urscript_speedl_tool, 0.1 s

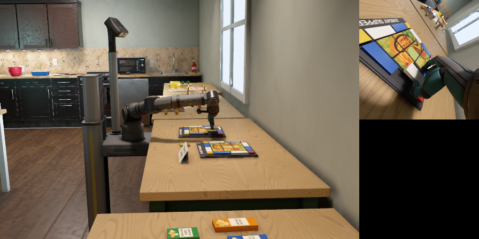R 173 436 1965, 9 100 0, 3 -1 100, 12, tips 14 22 90, 14 57 92, 5 38 53. Base. Camera 476, 0 19 98, 100 1 0

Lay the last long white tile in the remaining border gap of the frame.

speedl(in_tool([0.008, -0.010, 0.026, 0.00, 0.00, 0.00]), a=5)
rq_move(255)
set_thumb([0.000, 0.000, 0.000])
set_index([0.000, 0.000, 0.000])
set_middle([0.000, 0.000, 0.000])
set_base([0.000, 0.000, 0.00])
